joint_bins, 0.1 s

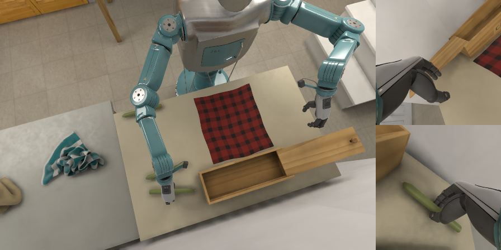R joints 86 39 -61 50 54 -61 24, 730 -414 855, 0 0 -100, 97 -24 0, 20, tips 15 28 124, 21 63 126, 4 63 125. L joints 101 51 -72 107 63 -84 53, 590 237 975, 0 0 -100, -100 1 0, 49, tips 15 -15 124, 21 -79 125, 4 -79 125. Torso joints 197. Base. Camera 712 -327 1812, -26 7 -96, 27 96 0

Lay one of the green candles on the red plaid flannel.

128 128 128 128 128 128 128 7 128 130 128 128 126 128 128 127 128 128 128 128 128 128 128 128 129 128 128 128 128 128 128 128 128 128 128 128 128 128
